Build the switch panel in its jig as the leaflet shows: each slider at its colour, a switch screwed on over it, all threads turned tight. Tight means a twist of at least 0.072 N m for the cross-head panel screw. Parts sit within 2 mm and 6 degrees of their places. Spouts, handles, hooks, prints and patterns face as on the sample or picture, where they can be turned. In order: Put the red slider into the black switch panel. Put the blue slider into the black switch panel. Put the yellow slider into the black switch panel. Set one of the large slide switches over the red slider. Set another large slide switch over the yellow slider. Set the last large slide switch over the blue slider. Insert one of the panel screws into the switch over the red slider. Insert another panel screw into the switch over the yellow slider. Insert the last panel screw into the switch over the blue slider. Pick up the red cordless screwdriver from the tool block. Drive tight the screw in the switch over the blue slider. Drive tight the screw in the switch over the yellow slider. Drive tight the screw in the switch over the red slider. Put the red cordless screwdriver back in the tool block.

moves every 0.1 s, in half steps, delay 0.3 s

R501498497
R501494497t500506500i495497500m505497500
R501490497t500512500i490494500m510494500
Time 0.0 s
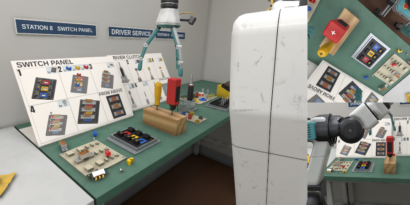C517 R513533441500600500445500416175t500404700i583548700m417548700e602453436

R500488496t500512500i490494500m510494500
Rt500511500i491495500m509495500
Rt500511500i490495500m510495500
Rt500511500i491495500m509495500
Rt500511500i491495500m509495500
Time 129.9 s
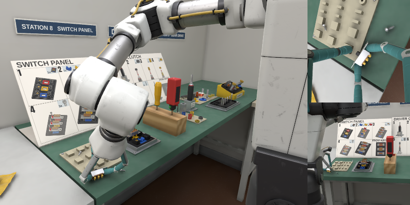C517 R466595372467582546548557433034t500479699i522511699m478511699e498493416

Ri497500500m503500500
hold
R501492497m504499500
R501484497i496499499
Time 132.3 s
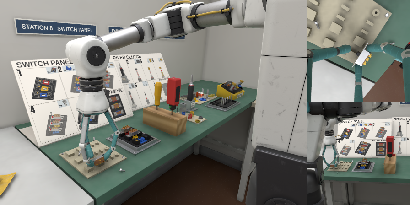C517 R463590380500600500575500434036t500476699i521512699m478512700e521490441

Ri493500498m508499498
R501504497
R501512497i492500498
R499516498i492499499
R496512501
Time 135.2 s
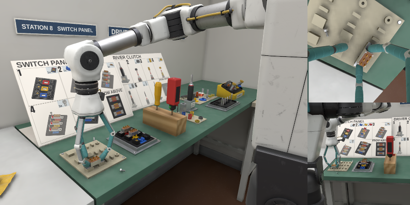C517 R459593384500600500575500434044t500469699i523515698m477514698e521493440

R512492487
R515492484m499500500
R516496486
R512502487
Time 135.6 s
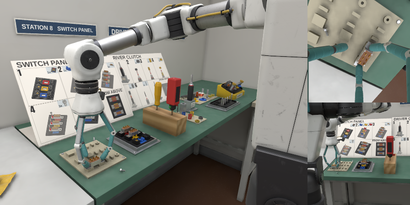C517 R459593384500600500575500434048t500469699i526516699m474515699e521492440

R509504490
hold
hold
hold
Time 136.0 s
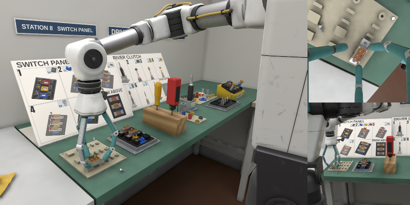C517 R461592382500600500576500434049t500469699i526515699m474515700e521492440

hold
Rt500506500i495497500m505497500
Rt500512500i490494500m510494500
Rt500512500i490494500m510494500
Rt500511500i490495500m510494500
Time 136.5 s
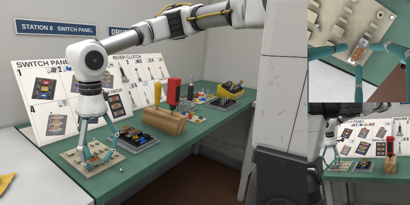C517 R462593381500600500575500434048t500469699i526515699m474515700e521492440

Rt500504499i495497499m505497499
Rt500507497i492495497m508494496
Rt500510496i490492495m511492495
Rt500511496i492492496m508493496
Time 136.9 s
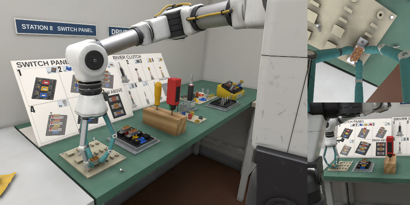C517 R462593381500600500575500434023t500482700i515510700m485510700e521492440

Rt500513496i494491497m506492497
Rt500512497i496491498m504491498
hold
hold
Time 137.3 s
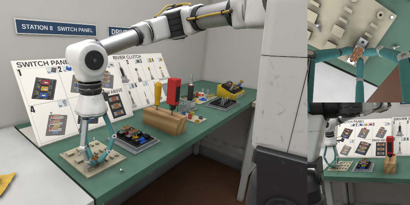C517 R462593381500600500575500434016t500482699i510508697m490509697e521492440

Ri497491498m503491498
hold
R501496497
R501488497t500513496i498490498m502490498
R501476497
R502460499
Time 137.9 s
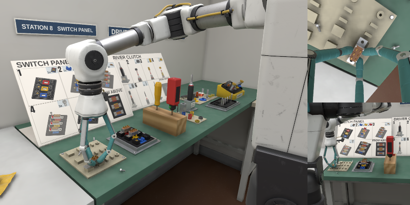C517 R462593381500600500575500434016t500482699i510507698m490508698e521492440

R505450502i499491498m501490498
R513450512
R525458527
R549470552t500512496i491494496m509494496e563476538
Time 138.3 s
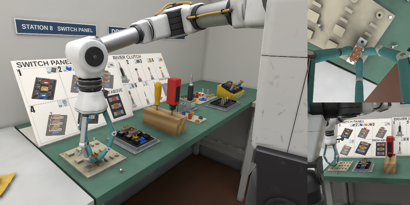C517 R462590381500600500575500434017t500481699i511507698m490507698e522491441

R568480575
R583484591
R590486597499500498500
R591486601
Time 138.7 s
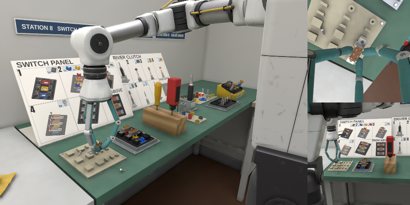C517 R466583386500600500575500434016t500481699i510507698m490507698e527487445

R590486599
R586488594i496493498m504492498e628488529
R575494581
R553512555
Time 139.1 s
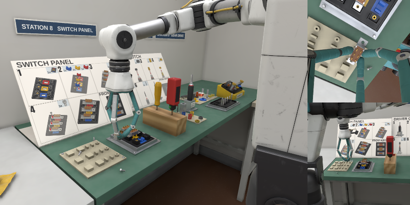C517 R480580402500600500575500434014t500482699i507508697m493508697e548484454

R531530531
R513538512
R503532503
R500518500
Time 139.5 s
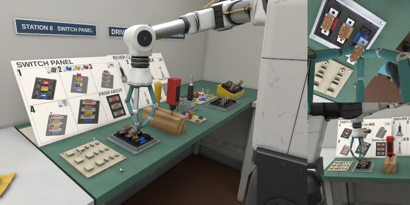C517 R492580417500600500575499434014t500482699i507508697m493508697e567483458

hold
hold
Ri496492498
hold
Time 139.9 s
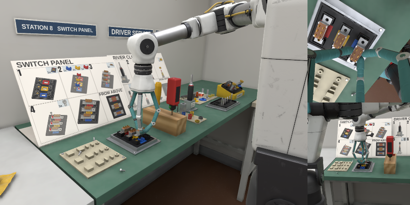C517 R494586419501600500575499434014t500482699i507508697m493508697e568485458

hold
R500498496
R500500496501500502500
R500502496503500503500
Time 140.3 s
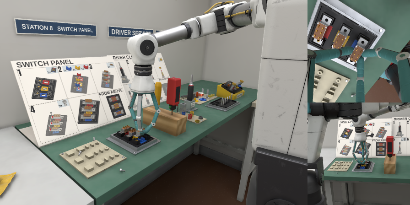C517 R494586419501600500575499434014t500482699i507508697m493508697e568486458

R502502495
R502502495503500503500
R502502495503500503500
R502502495504500505500i496491498m504491498
R502502495504500505500
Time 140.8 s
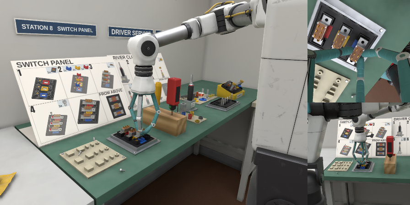C517 R494586419500600501575501434014t500482699i507508697m493508697e568486458

R501504497504500505500
R502504495503500503500
R501506497503500503500
R500506496
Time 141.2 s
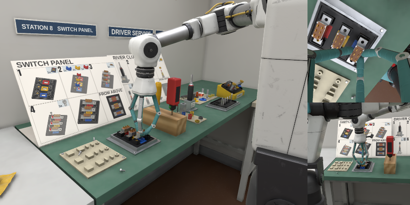C517 R494587419498600503575504434013t500482699i507508697m493508697e569486459

R501508497
R501510497
R501508497
hold
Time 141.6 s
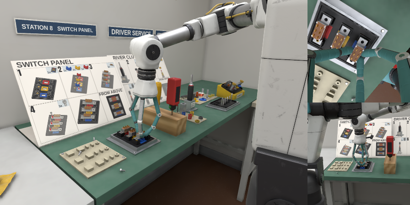C517 R494588419496600504575506434013t500482699i507508697m493508697e569486459

hold
Rt500511497
Rt500505499i498496499m501496499
Rt500499500i500501500m500501500
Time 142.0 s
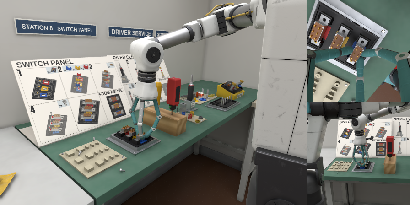C517 R494590419496600505575506434013t500482699i507508697m493508697e569487459

Ri501501500m499501500
Rt500499500i502501500m498501500
Rt500498500i503501500
Rt500497500i503501500m497501500
hold
Rt500499500i505502501m494502501
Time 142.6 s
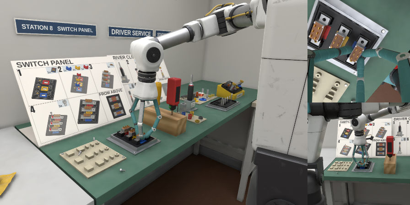C517 R494590419496600505575506434017t500480699i508509697m492509697e569487459

Rt500501500i506501501m493501501
Ri506501501m493501501
Ri504500501m496501501
Ri503500501
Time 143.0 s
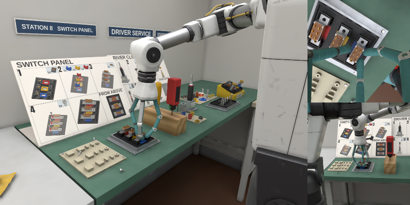C517 R494590419496600505575506434024t500477699i512510698m488510698e569487459

Rm499500501
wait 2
R499488498
R499476498t500502500i498499500m502498500
R498456494500504500500t500504500i496498500m504497500
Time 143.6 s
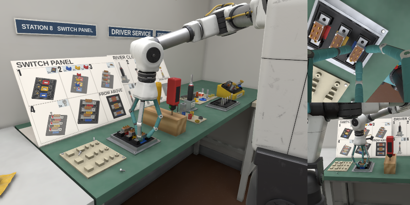C517 R494590419496600505575506434031t500478699i519511699m481511700e569487459

R497444486500510500500t500504500m504497500
R489452464498528501500t500504500i496498500m504497500e482478498
R479474439496548500500t500504500i496498500m503498500e453488494
R472494419496564500500t500502499i498498499m503498499e431500492
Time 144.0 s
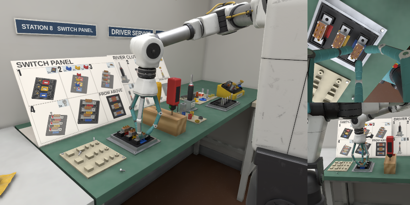C517 R494586418496600505574506434025t500481699i516509699m484509700e569486459

R468506409496572500500t500506498i492495497m509495497
R467510406496576500500t500501500i500499500m501500500
R469512405496576500500t500503500i496498500m504498499
R467512406493576498500t500498502i503502502m496503502
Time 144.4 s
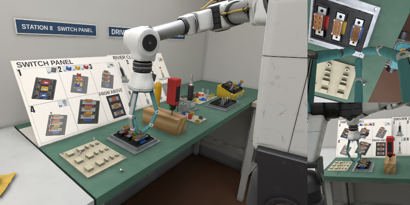C517 R491582409497600504553505416015t500485699i512507699m488506699e563484458

R469512407495576498500t500499501m497502501
R469512411496574500500
R474514418496566500500e432524468
R479526439497550499500
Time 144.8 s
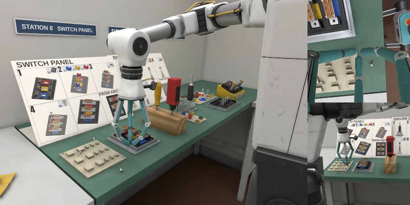C517 R486584393499600502512502401011t500487699i510506699m490506699e547487454

R488538462497530499500
R495542481498516501500
R499536492
R500522496
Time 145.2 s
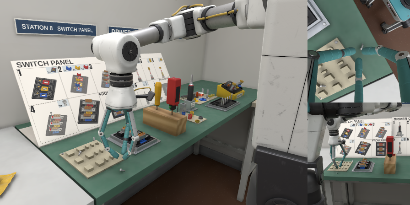C517 R481588380500600500477500403014t500486700i511507699m488507699e534492448

hold
R501502497
hold
hold
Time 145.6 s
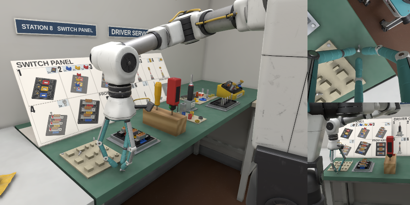C517 R481593379500600499472499404014t500486700i511507699m488507699e533496447

hold
R501502497
R501508497502498499500
R501514497
R501516497
R499514498
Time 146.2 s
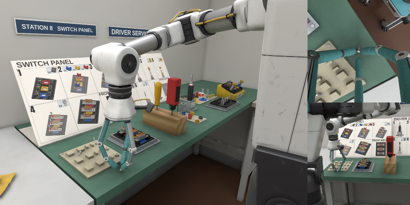C517 R481594379500600499472499404014t500486700i511507699m488507699e533496447

R499512498
R499508498
hold
hold
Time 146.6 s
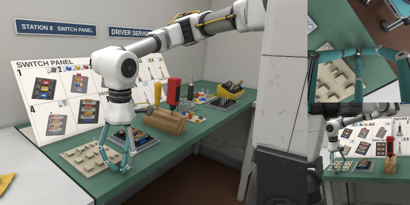C517 R481597379500600500473500404014t500486700i511507699m488507699e532498446

Rt500505500i496498500m504498500
hold
Rt500505500m504498500
Rt500505500i496498500m504498500
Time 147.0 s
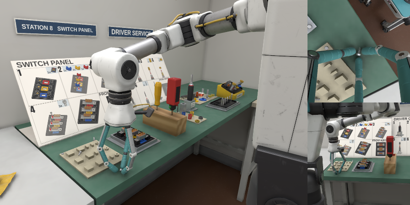C517 R481597379500600500473500404014t500486699i511506699m488507699e532498446

Rt500505500m504498500
Rt500501500i499499500m501499500
Ri499499499m502499499
hold
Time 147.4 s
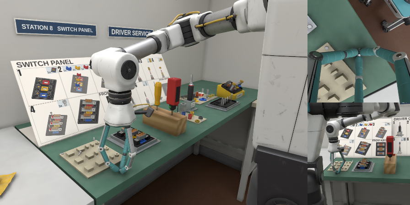C517 R481597379500600500473500404004t500492700i508504700m492505700e532498446

Rt500501499
hold
hold
Ri498500500
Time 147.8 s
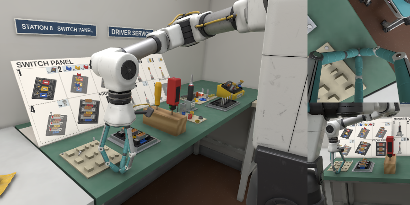C517 R481597379500600500473500404004t500493699i508504699m492505699e532498446

Rt500501500
hold
R501500497
R501494497
R501484497
R501466497
R499454498
R498450501499494498500
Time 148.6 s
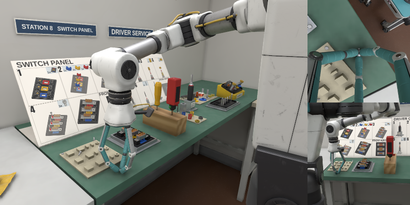C517 R481597379500600500473500404004t500492699i507505699m492505699e532498446

R498456505496486495500e512474510
R490470514489470493500e519482512
R484482525481454490500
R480492531477442489500
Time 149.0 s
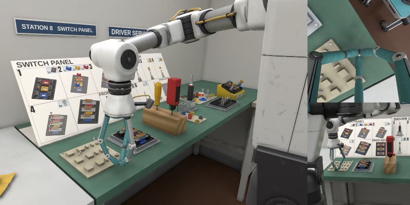C517 R481590379500600500475500403004t500492699i507505700m492505699e533495447

R475496537472434489500
R475496537469432492500
R476496539466430496500
R476496539465430498500
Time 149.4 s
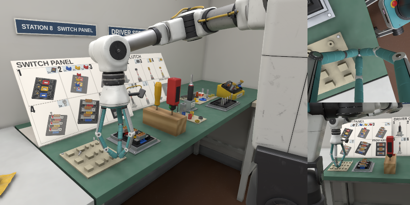C517 R479587383507599490501490400004t500492699i507505700m492505699e536493449

R476498539464430501500
R475498537461432504500
R475498537460432506500
R477498536459434509500
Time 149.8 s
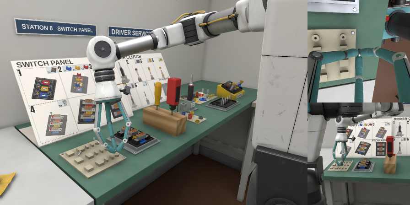C517 R475587389518595476538471412004t500492699i507505700m492505699e538497449

R477498536457436510500
R477498536456438512500
R475498537454440513500
R475498537453440517500
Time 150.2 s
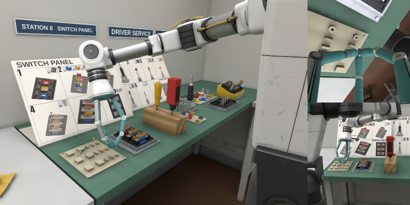C517 R471586395527589463568455443004t500492699i507505700m492505699e536502447

R477498536451442518500
R478498534450446521500
R480502531452450520500
R486512525462462518500
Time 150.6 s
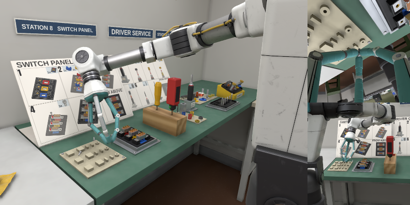C517 R468586401537579451585450484004t500492699i507505700m492505699e530508443

R489524517473474514500i498499499
R496532508486486507500
R499530503
R501520497
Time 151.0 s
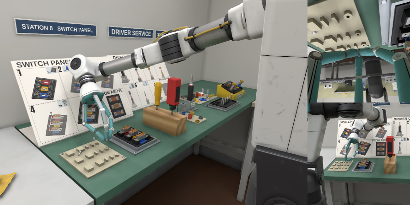C517 R465586406543569441590460519004t500492699i507505700m492505699e520513434

hold
hold
hold
hold
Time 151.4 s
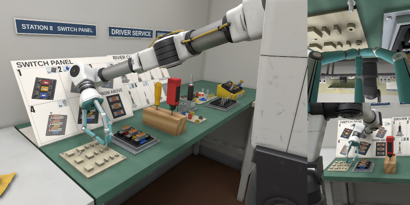C517 R464591407544567440589463525004t500492699i507504699m492505699e516516429

R500502496
R502506493
R502510493
R502508495
R499506498
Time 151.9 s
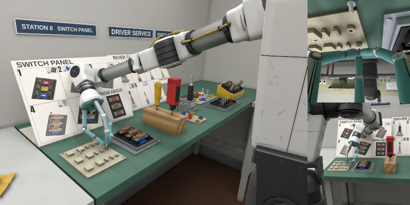C517 R464592407544567440590463525004t500492699i507504699m492505699e516516429

R499502503
R499500503i499500499
R499500503
R499502503
